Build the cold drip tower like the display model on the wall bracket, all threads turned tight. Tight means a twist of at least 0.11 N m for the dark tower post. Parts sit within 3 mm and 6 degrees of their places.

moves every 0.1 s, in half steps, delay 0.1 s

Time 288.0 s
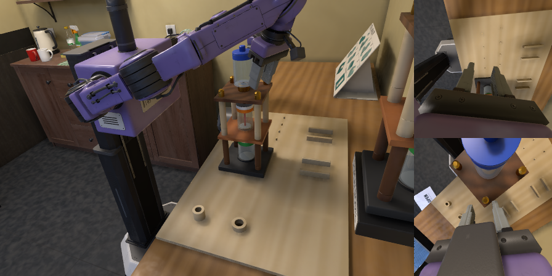C531 R526567435479594527580500561040e460541402 L542589522500600500578500438038e511554596

R524500411e516490533
R516500443e516498528
hold
R502500492
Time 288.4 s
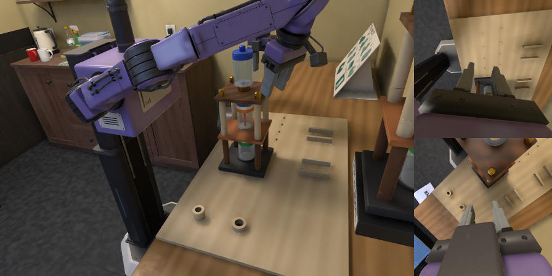C531 R531567419479594528580500560040e462538408 L542589521500600500578500438038e511554596

hold
hold
hold
hold
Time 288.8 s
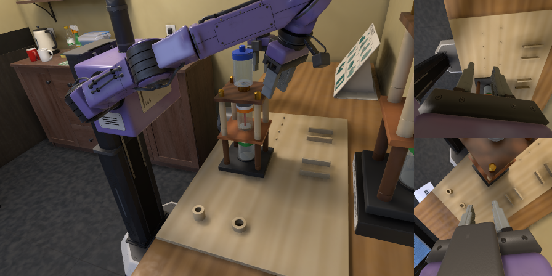C531 R531566417479594527580500561040e462538409 L542589521500600500578500438038e511554596

hold
hold
hold
hold
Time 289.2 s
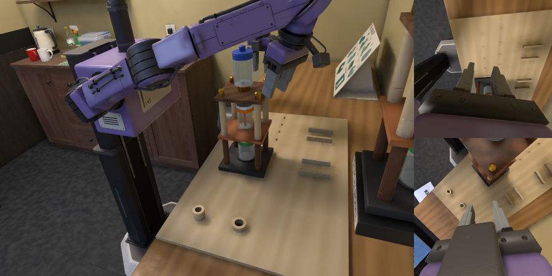C531 R531567418479594527580500561040e462538409 L542589521500600500578500438038e511554596

hold
hold
hold
hold
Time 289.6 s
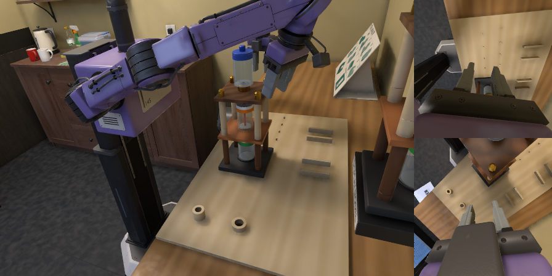C531 R531567418479594527580500561040e462538409 L542589521500600500578500438038e511554596

done
